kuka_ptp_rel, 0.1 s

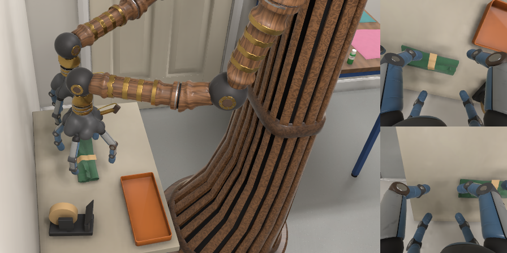R joints 50 27 -90 82 27 -83 -12, 583 -148 78, 0 0 -100, 67 74 0, 99, tips 0 -59 179, 58 0 179, 0 59 179, -59 0 179. L joints -28 7 8 83 -1 -91 -8, 560 57 90, -1 0 -100, -88 47 0, 150, tips 0 87 179, 81 0 179, 0 -82 179, -80 0 179. Torso joints 632. Base. Camera 613 1172 1213, -25 -70 -67, -96 25 10

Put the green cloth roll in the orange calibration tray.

R: PTP_REL {A1 -1.89, A2 -0.60, A3 0.73, A4 -0.31, A5 -0.60, A6 -0.08, A7 1.78}
R: GRIP(98.7)
L: PTP_REL {A1 1.21, A2 -0.34, A3 0.35, A4 -0.22, A5 0.19, A6 0.40, A7 -5.33}
L: GRIP(132.5)
L: SET_thumb({thumb_x 0.0, thumb_y -2.4, thumb_z 0.0})
L: SET_index({index_x -3.7, index_y 0.0, index_z 0.0})
L: SET_middle({middle_x 0.0, middle_y 3.0, middle_z 0.0})
L: SET_ring({ring_x 3.5, ring_y 0.0, ring_z 0.0})
